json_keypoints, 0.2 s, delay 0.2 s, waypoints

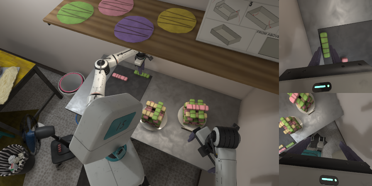R 383 -179 412, 0 0 -100, 0 -100 0, 128. L 482 571 66, 0 -1 -100, -78 -62 0, 37. Base. Camera 111 -200 1175, 20 46 -86, 89 -45 -3
{"right": {"points": [383.7, -179.9, 531.7, 383.4, -105.5, 411.9, 383.5, -253.5, 411.4]}, "left": {"points": [482.3, 571.9, 186.0, 460.3, 553.5, 66.1, 504.5, 588.7, 65.9]}, "base": [0.0, 0.0, 0.000]}

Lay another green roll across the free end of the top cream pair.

{"right": {"points": [382.7, -180.1, 532.4, 382.6, -106.1, 412.4, 382.7, -254.1, 412.4]}, "left": {"points": [481.9, 571.2, 181.0, 460.2, 553.5, 60.9, 504.5, 588.6, 61.0]}, "base": [-0.5, 0.0, 0.000]}
